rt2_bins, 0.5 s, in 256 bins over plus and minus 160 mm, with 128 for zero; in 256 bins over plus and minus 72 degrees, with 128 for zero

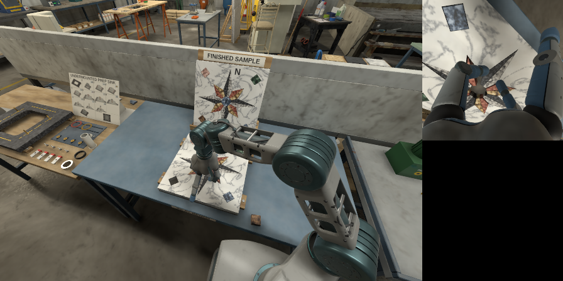R 361 325 66, 0 1 -100, 11 99 1, 28, tips 0 -24 157, 116 0 145, 0 23 157, -116 0 144. Base. Camera 16 187 693, 65 21 -73, 30 -95 0

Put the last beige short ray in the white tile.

0 131 124 130 128 128 128 194 128 124 128 129 128 127 128 132 128 124 128 125 128 128 128
